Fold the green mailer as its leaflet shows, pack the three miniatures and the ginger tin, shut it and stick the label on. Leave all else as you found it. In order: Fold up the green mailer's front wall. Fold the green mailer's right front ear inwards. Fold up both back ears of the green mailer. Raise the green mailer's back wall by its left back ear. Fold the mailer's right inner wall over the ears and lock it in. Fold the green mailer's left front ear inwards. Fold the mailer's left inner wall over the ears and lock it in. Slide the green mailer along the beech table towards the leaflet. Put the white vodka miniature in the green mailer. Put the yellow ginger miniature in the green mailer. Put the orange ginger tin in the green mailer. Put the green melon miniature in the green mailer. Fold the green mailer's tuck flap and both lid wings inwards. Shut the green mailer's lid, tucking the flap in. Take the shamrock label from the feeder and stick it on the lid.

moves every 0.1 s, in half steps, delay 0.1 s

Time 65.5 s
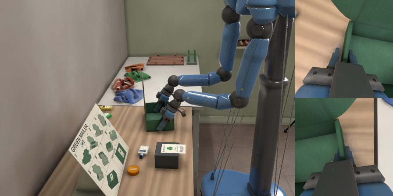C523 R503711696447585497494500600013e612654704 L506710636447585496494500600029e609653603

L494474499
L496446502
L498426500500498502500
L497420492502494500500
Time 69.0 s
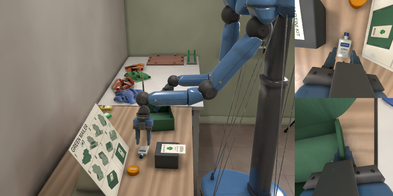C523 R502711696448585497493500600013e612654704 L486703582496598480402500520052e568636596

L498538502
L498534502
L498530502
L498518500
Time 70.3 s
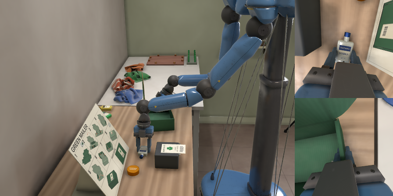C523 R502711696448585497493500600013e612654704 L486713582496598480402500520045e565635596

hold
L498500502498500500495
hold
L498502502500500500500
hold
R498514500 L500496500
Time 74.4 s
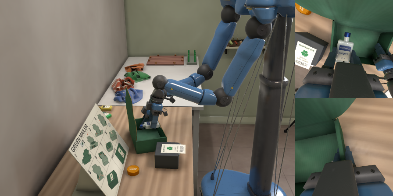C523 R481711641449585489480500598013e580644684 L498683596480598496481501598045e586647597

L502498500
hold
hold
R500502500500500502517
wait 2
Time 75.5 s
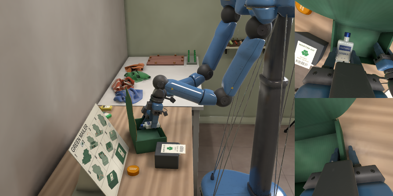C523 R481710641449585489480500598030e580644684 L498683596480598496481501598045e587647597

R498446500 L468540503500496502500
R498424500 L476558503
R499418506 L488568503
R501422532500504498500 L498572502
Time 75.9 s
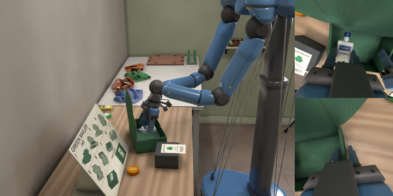C523 R481700641449585489480500598030e581645685 L493691596480598495479501598045e584646598

R501436562501508494500 L500566500
R503462591499512492500 L502556500
R502484611499516490500 L502544500
R504492619501518490500 L502534500
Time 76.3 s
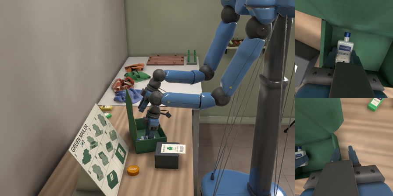C523 R481687654451587492485501599030e583646690 L493706596480598495479500598045e585647598

R503492621501518490500 L500526500
R504490619499516490500 L500514500
R502490619499516492500
R504492619501516492500
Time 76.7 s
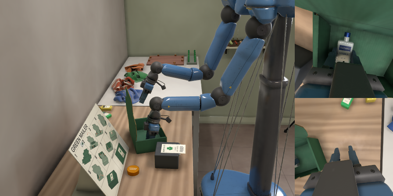C523 R482685680457590497498502600030e584648698 L493712596480598495479500598045e584646598

R504492619501518490500
R504490617501518490500
R504490617501516490500
R504490619501516490500
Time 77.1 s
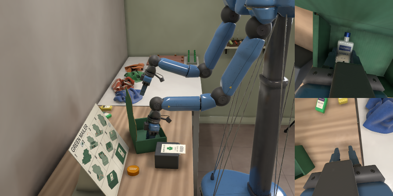C523 R483683707464593502511502599030e582647705 L493712596479598495479500598045e584646598

R504492617501518490500
R504490613501516490500
R505490607499514492500
R503492587501512494500
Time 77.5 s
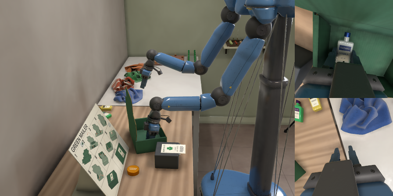C523 R483681729470595506522501598030e576644713 L493712596479598495479500598045e584646598

R502494561501510494500
R501496530
R501498510
hold
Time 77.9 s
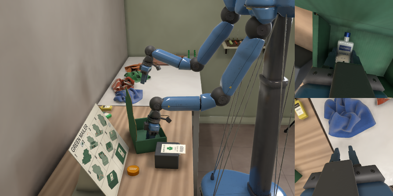C523 R484680747476597507530501595030e572641719 L493712597479598495479501598045e584646598

hold
hold
hold
R502498498
hold
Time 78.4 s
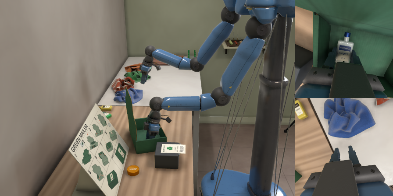C523 R484680747476597507530500595030e572641719 L493712596479598495479500598045e584646598

R502498500
hold
hold
L500500500500500500511
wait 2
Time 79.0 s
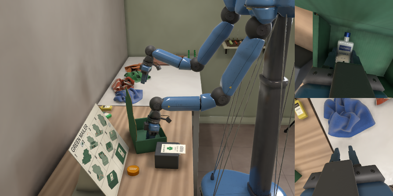C523 R484679747476597507530500595030e573641719 L493712596480598495479500598045e584646598

hold
L502494500
L502472500
L500446500
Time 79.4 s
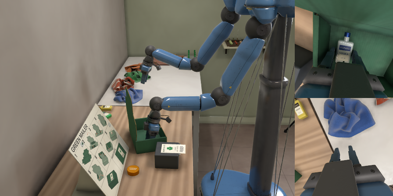C523 R484679747476597507530500595030e573641719 L493711596479598495479500598056e585646598

L500428500
L502418498
L510416485500502500500
L519420468500504502500
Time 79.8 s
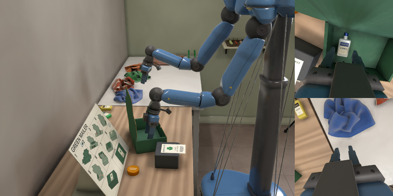C523 R484679747476597507530500595030e573641719 L493699596479598495479500598056e585647598

L536436447500506504500
L545452432500506504500
L541466438500506504500
L529478455498506504500
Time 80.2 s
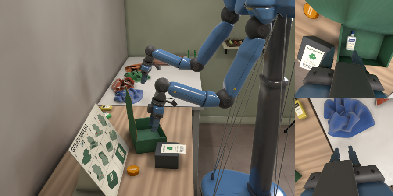C523 R484680747476597507530500595030e573641719 L500682586476597496483500599056e590649594

L515490475
L505496492500500500500
hold
hold
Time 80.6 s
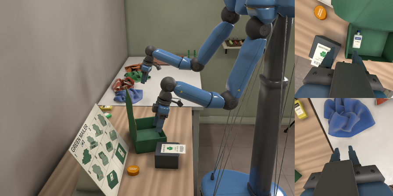C523 R484679747476597507530500595030e573641719 L504679579474597496486500599056e593650593

B500501501
B503503504
B509506510
B515510518
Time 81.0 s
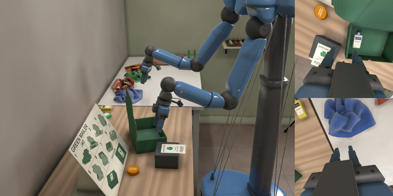C523 R484679746475597507530500596030e572641718 L504679579474597496485500599056e593650592

B521514524
B526517529
B529520534
B530521537
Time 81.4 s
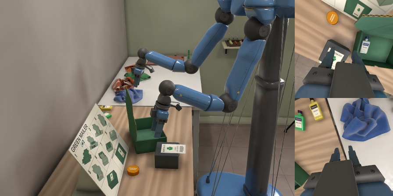C523 R472679732475597506524501597030e559641707 L502679566475597494479500598056e589650583

R502498498 B530521537
B530521536
B528520534
B525518531
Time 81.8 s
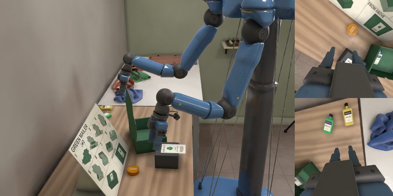C523 R451680702475597503513500599030e540641687 L499679541476597492468500595056e584650567

B521514526
B516511519
B510507512
B504503506
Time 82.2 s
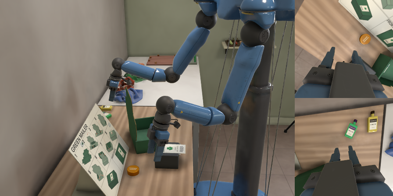C523 R436680675475597501504500600030e529641672 L499680519477597490460500591056e582650556

hold
hold
hold
hold
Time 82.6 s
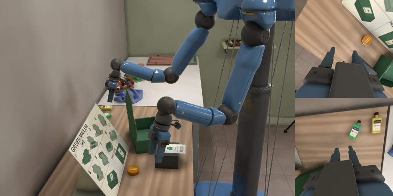C523 R435679673474597500502500600030e528641670 L500679517477597489459500591056e582650554

hold
hold
hold
hold
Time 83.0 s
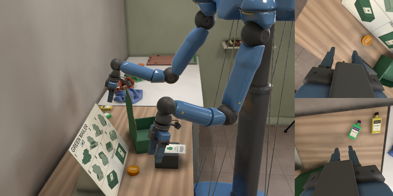C523 R435680672474597500502500600030e528642670 L500679517477597489459500591056e582650554

R493508525500502504535 L482510520500504500522
R483518550501502508500 L460524538500510498500
R472526573501502510500 L438536554500514496500
R465530589501504514500 L427544565502518496500
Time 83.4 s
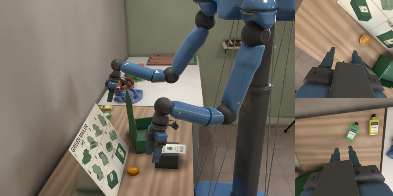C523 R434681676472596501503500600030e528642672 L497681520477597490461500592056e580649555

R461534599500504516500 L424546570502518496500
R463534601500504516500 L429544567500518496500
R465530599502506516500 L442534552500514498500
R468528589503504514500 L460524536502510500500
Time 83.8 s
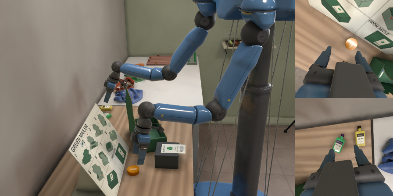C523 R426688696463593502506500600063e526640680 L481691534479598494473500596078e569645557

R475520570501502512500 L480512520
R483514550501502508500 L495502506500502500500
R491506527502502504500
R497500508
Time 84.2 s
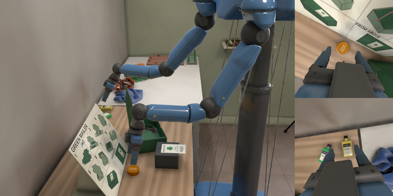C523 R419694714454589504508500600065e522636686 L474695541480598495479500598078e564643558

hold
hold
R502518502500502500500 L500520500
R501538506 L500538502
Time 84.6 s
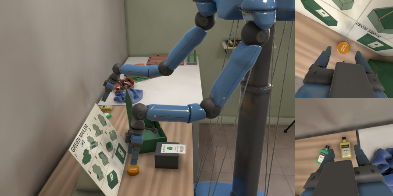C523 R419694715453588504509500600065e522635687 L474695541480598495479500598078e564643558

R501546506500502500500 L500544502
R500542504500504500500 L500542500
R500538504 L500540500
R500534502 L500536500
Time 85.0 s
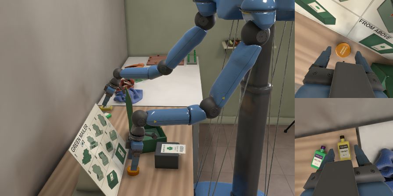C523 R419704717454589505511500599065e520634688 L474704541480598495479500598078e564643558

R502534500 L502532500
R502530500 L502528500
R500516500 L500516500
L500504500
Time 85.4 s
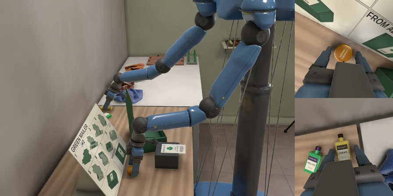C523 R419711717454588505512500599065e517631689 L474712541480598495479500598078e564642558

hold
R502500500
R502500500500500500477 L500500500500500500474
hold
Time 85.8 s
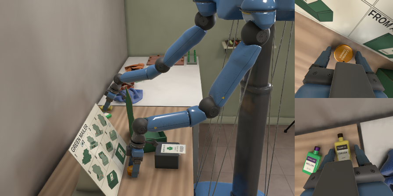C523 R419712717454588505512500599065e517631689 L474713541480598495479500598078e563642558

hold
hold
hold
R500500500500500500495
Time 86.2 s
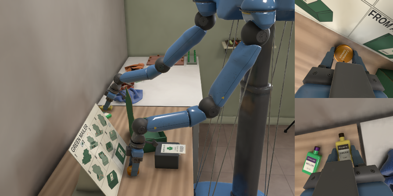C523 R419712717454588505512500599045e517631689 L474713541480598495479500598056e563642558

hold
R500500500500500500495 L500498500500500500494
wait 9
R500500502
hold
hold
R500500500
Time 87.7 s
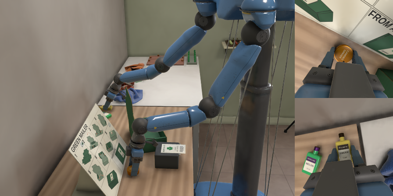C523 R419712717454588505512500599045e516631689 L474713541480598495479500598056e563642558

R500496500
R500472500
R500444498
R513426491
R528420479500498502500
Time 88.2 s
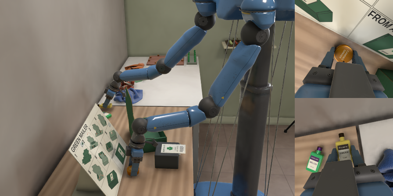C523 R419706717454588505512500599045e519633688 L474713541480598495479500598056e563642558

R555440458500494502500
R579464440500492500500
R592480431500492500500
R596486428500492500500
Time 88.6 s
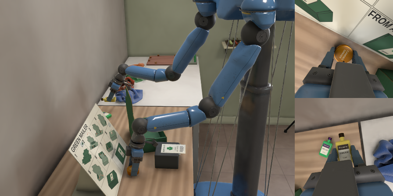C523 R430693709453588504508500600045e534644682 L474713541480598495479500598056e563642558

R598490426500492500500
R596490426498490500500
R596490428498490498500
R596488428500492498500
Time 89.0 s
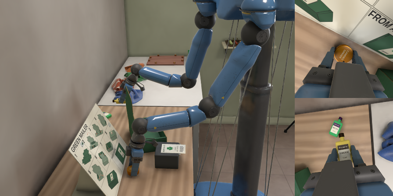C523 R451690692452588501502500600045e556652673 L474713541480598495479500598056e563642558

R595488423500492500500
R591490419498490500500
R580492412498490500500
R567494402500490500500
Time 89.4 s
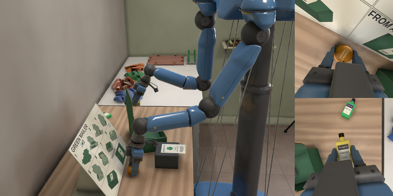C523 R472687676453588498496500600045e577654668 L474713541480598495479500598056e563642558

R549496395500490500500
R534498387498492500500
R522500384498492500500 L500500500
R516502383498490500500
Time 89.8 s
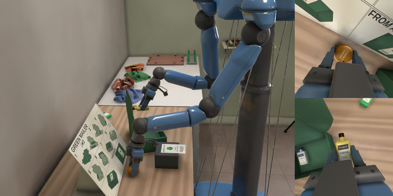C523 R484686653453588495490500599045e587654671 L474713541480598495479500598056e563642558

R515502381498490500500
R515502381500492500500
R514510387500492500500
R513520399498492500500
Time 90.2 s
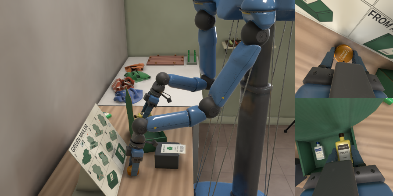C523 R487686631453588493484500599045e581654672 L474713541480598495479500598056e563642558

R509542431498494498500
R504562462
R501570486
R500566498
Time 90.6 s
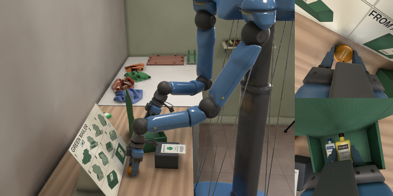C523 R489695612454589491480500598045e575654669 L474713541480598495479500598056e563642558

R502556500
R502544500
R502534500
R500526500
